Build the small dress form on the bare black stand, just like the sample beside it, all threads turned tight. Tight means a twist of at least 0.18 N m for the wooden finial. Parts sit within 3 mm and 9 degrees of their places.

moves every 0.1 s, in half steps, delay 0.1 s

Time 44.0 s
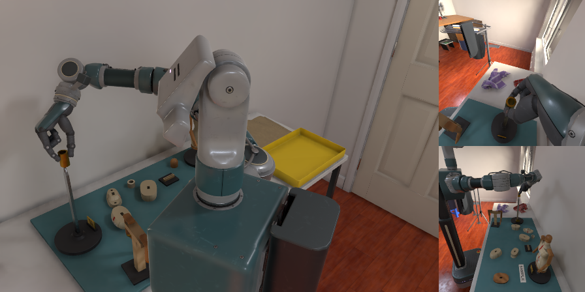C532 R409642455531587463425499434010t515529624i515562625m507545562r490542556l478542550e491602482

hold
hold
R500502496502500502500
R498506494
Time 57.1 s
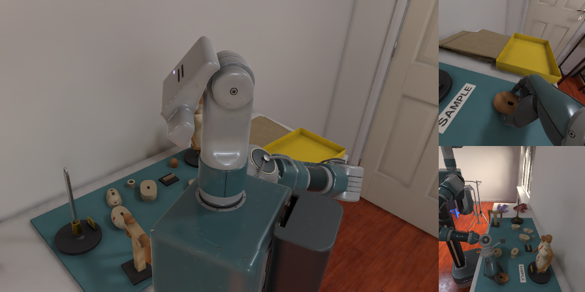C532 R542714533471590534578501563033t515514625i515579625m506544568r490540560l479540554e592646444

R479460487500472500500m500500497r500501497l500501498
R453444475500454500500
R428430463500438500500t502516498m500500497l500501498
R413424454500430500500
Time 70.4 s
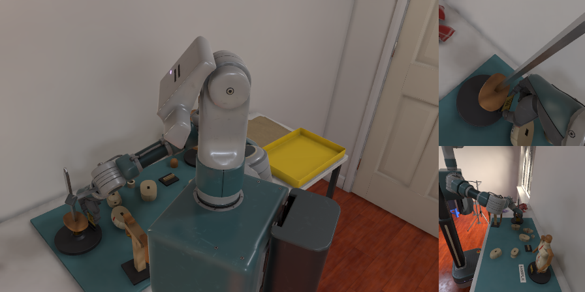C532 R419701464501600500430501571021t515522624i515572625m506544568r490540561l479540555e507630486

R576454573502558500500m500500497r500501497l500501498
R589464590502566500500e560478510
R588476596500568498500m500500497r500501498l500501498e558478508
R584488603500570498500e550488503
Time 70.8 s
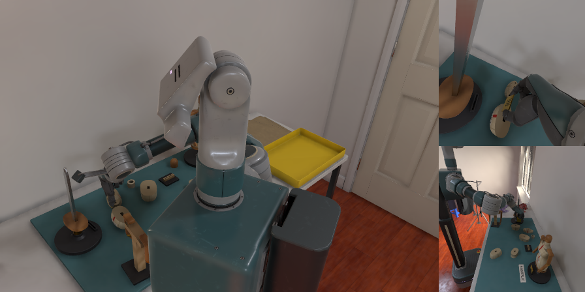C532 R435693480501600500464500593021t515522624i515572625m506544565r490541558l478541553e519625488

R579500607500572498500e544490503
R577512609502572498500m500501499r500501499l500501499
R575516609502570498500
R577520609500570498500
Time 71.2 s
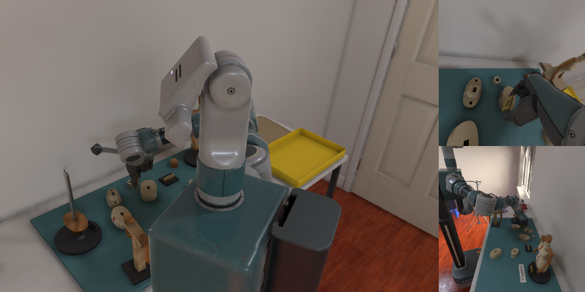C532 R449694500502600500509500600021t515522624i515572625m506544563r490541557l478541551e525624489

R576522605500570498500r499501499
R566526594502564500500
R553532576502556500500e484508499
R535532548502540498500
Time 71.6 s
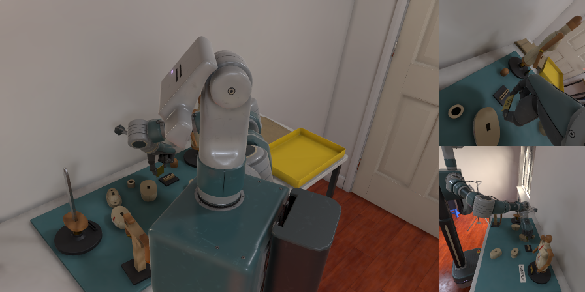C532 R466700525502600499560500580021t515522624i515572625m506545563r490543556l478542551e526626488

R519528523502524498500
R508518506
hold
R500498496500500500500
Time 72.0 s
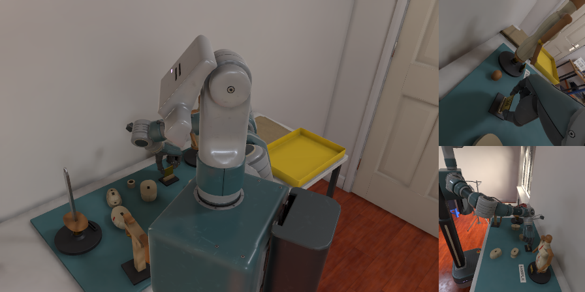C532 R470705530503600499572499570021t515522624i515572625m506545563r489543556l478542551e524628488

hold
hold
hold
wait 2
R500498500496500500500
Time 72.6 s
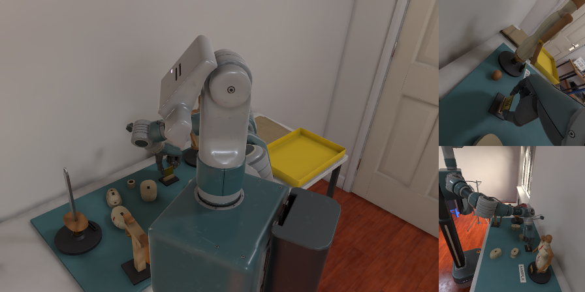C532 R469705530503600499572499569021t515522624i515572625m506545563r489543556l478542551e524628488

R498496502490500497500
R496496504484498495500t500514497
R494496504478498495500
R496496506478500495500
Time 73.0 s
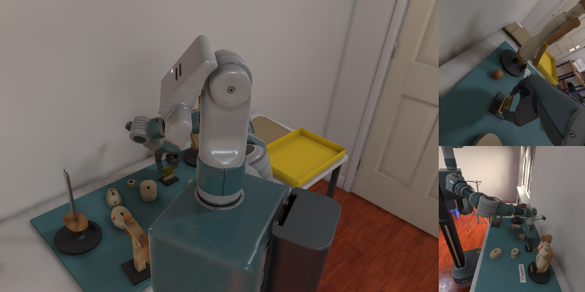C532 R469705531506599488571505570021t515522624i515572625m506545563r489543556l478542551e520628488

R498496506480500495500
R500498502486500495500
R500500498
R500502498
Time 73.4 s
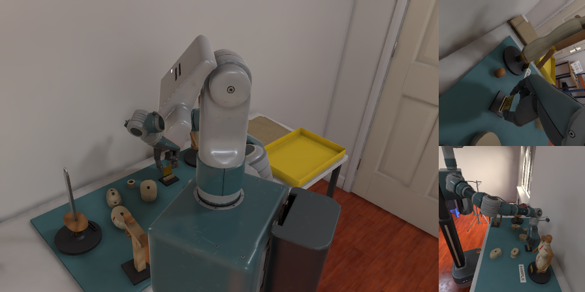C532 R468705532509597478572510569021t514522624i515572625m506545563r489543556l478542551e516629488

R500504498
hold
R500502498
hold
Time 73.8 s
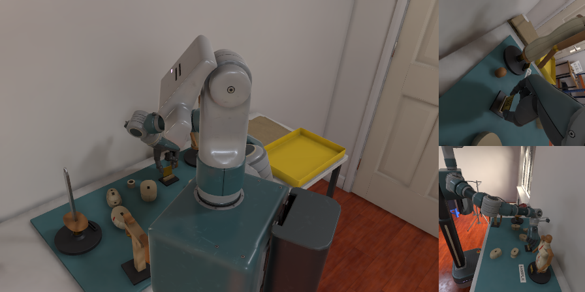C532 R468705532509597478572509569021t514522624i515572625m506545563r489543556l478542551e516629488

R500500500502500502500
R502500500506500504500
R506500496510500507500
R506498492514500507500
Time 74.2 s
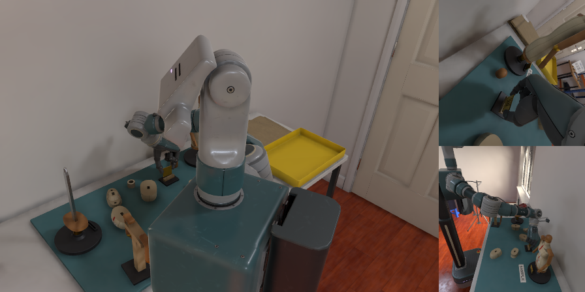C532 R468706532507598480571509569021t514522624i515572625m506545563r489543556l478542551e516629488

R509498491518500507500
R505500488520498505500
R505502488520500503500
R503502490516500501500
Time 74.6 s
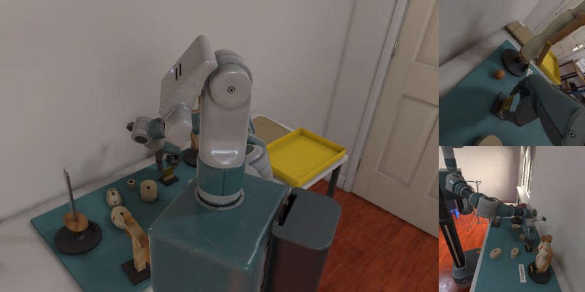C532 R469706531502600494571502571021t514522624i515572625m506545563r489543556l478542551e523628488

R501504492510500497500
R498506494506500496500
R498508494
R498508494
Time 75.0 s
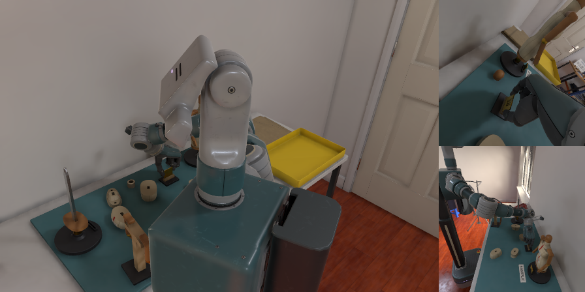C532 R469707531504600500571497570021t514522624i515572625m506545563r489543556l478542551e522629488

hold
hold
R500502496
hold
hold
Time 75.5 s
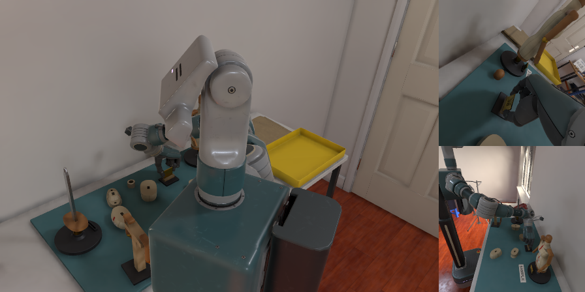C532 R469708530504600500571497570021t514522624i515572625m506545563r489543556l478542551e522629488

R498504498494498494500
R494506498489496481500
R492506499486494471500
R492508499484492467500
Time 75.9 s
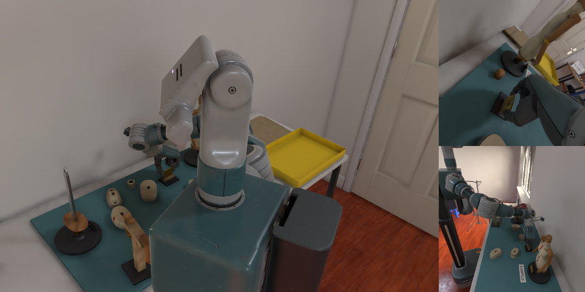C532 R469708531512599496569495572021t514523624i515572625m506545563r489543556l478542551e516631487

R494506498486494475500e446510491
R498504496
R500500496498498496500
Rt503514497
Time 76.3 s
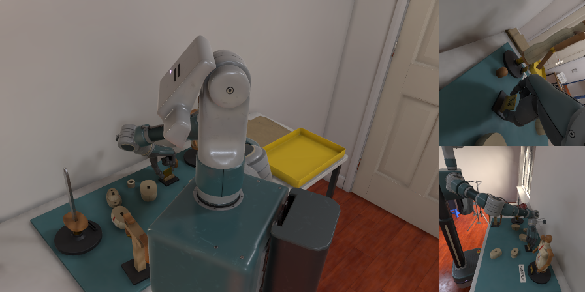C532 R468709531526596489566491575021t513523624i515572625m506545563r489543556l478542551e509632486

R502500496500500500500
hold
hold
hold
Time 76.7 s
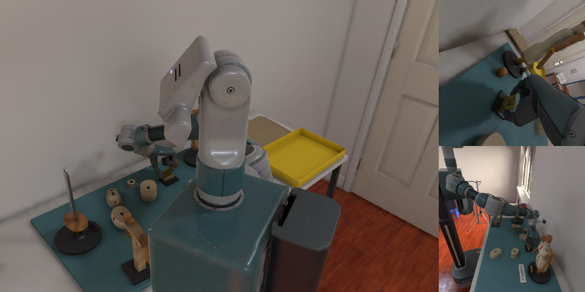C532 R468709531526596489566491575021t514523624i515572625m506545563r489543556l478542551e509632486

hold
R502498496500500502500
R504494496502502504500
R506492496503504510500
R508492497503506516500
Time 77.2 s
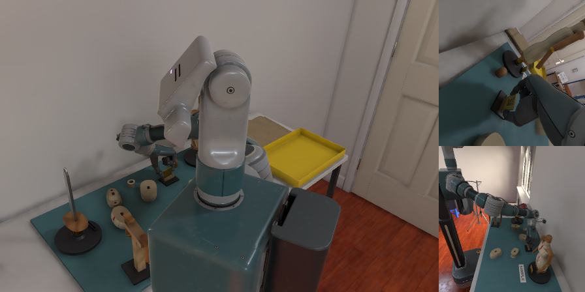C532 R468708530523597490567492574021t515522624i515572625m506545563r489543556l478542551e512631487

R510494495503506520500
R510494495505506520500
R508496497505506518500
R506496496503504516500
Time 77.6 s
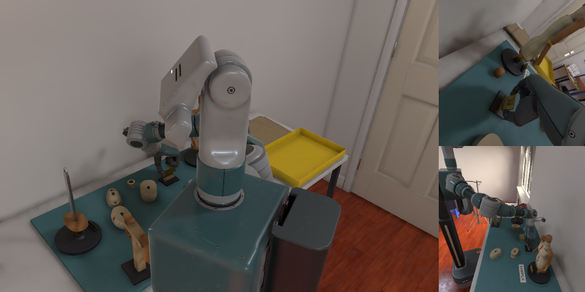C532 R470707530509599492571500571021t515522624i515572625m506545563r489543556l478542551e520630488

R504498496501502510500
hold
hold
hold
hold
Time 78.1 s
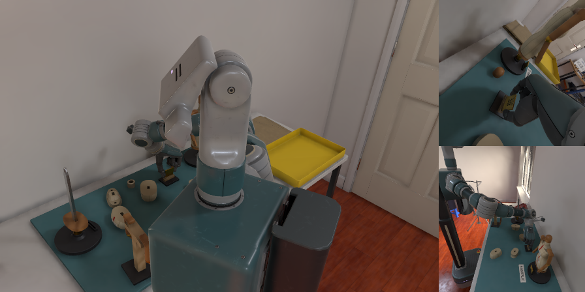C532 R470708530504600492571502570021t515522624i515572625m506545563r489543556l478542551e522629488

R502498496502500504500
R502498496505498512500
R504500494507496514500
hold
R502500494500500502500
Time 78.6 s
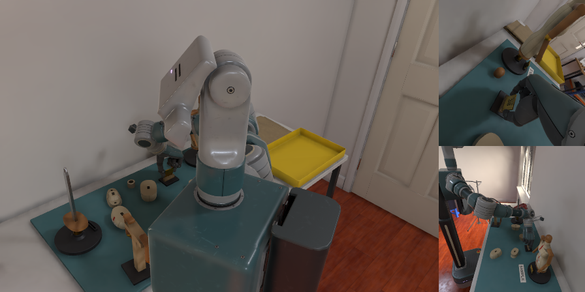C532 R470708530497600496570505571021t515522624i515572625m506545563r489543556l478542551e527628488

R502502496498500498500
R502502498496500494500
R502500502493500492500
R498498504493502488500
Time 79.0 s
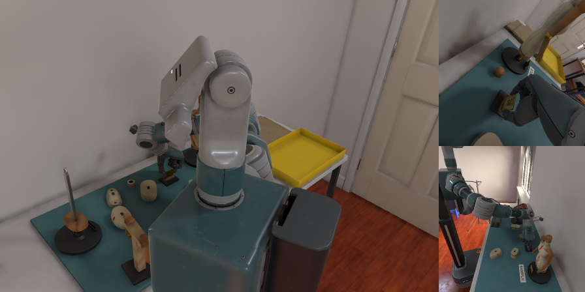C532 R470708530500600493570505571021t515522624i515572625m506545563r489543556l478542551e525629488

R496500504493502482500
R494502500495500480500
R494502500497500480500e452506495
R494502500501500484500
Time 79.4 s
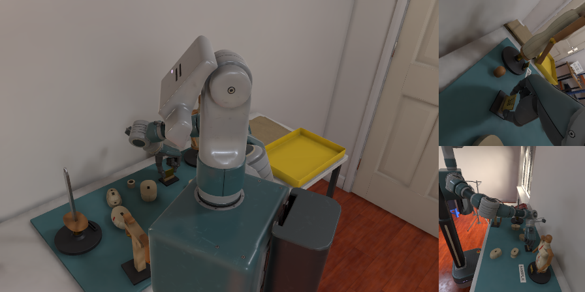C532 R470709531512599489571499571021t515522624i515572625m506545563r489543556l478542551e516631487

R496504498505500490500
R498504496504500494500
R498504494
hold
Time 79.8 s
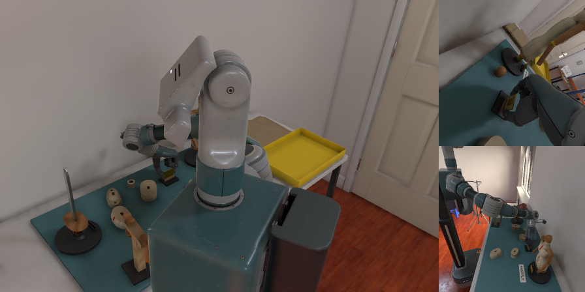C532 R469710531519598490571493570021t515522624i515572625m506545563r489543556l478542551e512632487

R500500496t500514497
hold
hold
hold
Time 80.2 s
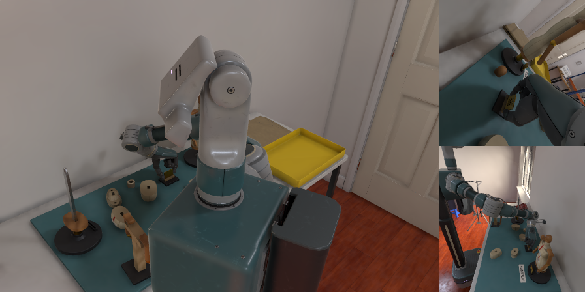C532 R469710530519598490571493570021t514523624i515572625m506545563r489543556l478542551e512632487

hold
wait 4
Rt500507499i501493499
Rt501500500i500500501
Rt500499500i500501500
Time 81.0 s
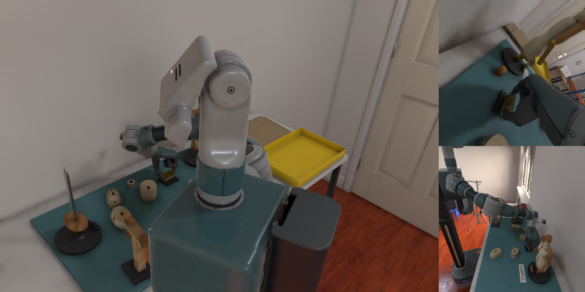C532 R469710530519598490571493570021t514522624i515572625m506545563r489543556l478542551e512632487

Rt500498500i500501500
Rt500498500i500502499
Rt500497500i500502500
Rt500491500i500508500m500499504r500500503l501498502
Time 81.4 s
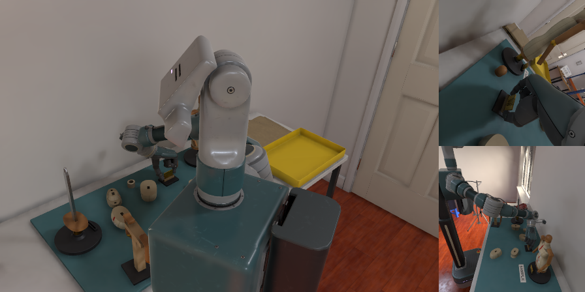C532 R469710530519598490571493571025t514520624i515575625m506545563r489543556l478542551e512632487

R500498498t500489500i500510500m500499506r500499504l500499503
Rm500500507r500498507l501498506
Rm500500506l500499503
Rm500500505r500500504l501498503
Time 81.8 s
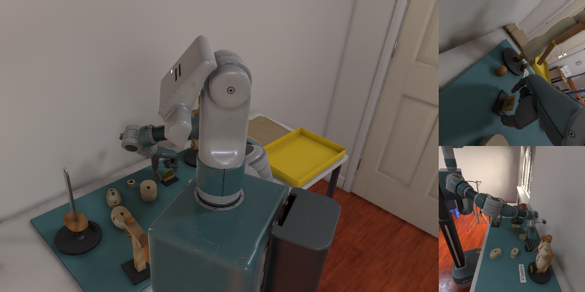C532 R469710530519598490571493570040t514509624i515585625m506544569r490541561l478540555e512632487

Rm500499504r500500502l501499503
R508492493498500500500r500500502
R519482485494500498500m500500501r500500502
R525468484492502498500l500500501
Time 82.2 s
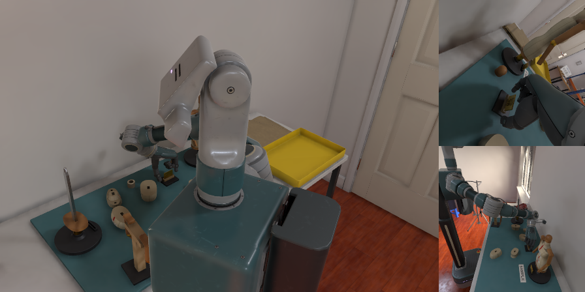C532 R470710530519598489571494571041t515508624i515585625m506543574r490541565l479539559e514631487

R523454491488504495500r500500501
R512452501486504495500
R491462509486502495500
R479480511488500495500
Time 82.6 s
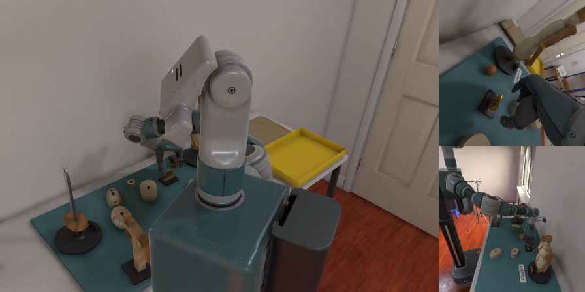C532 R473701529522596481572498569041t514508624i515585625m506543574r490541566l478539559e515628488

R476498506490500495500
R484508503494500498500
hold
hold
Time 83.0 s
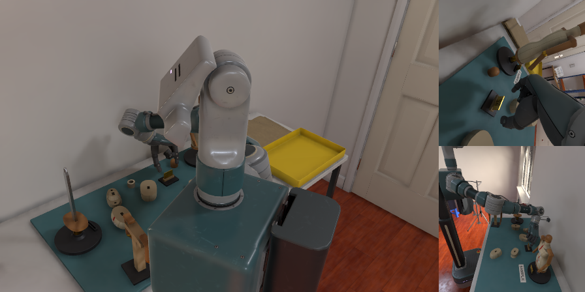C532 R469701531524594475572500569041t515508624i515585625m506543574r490541566l478539559e509629487

hold
hold
R500498496
hold
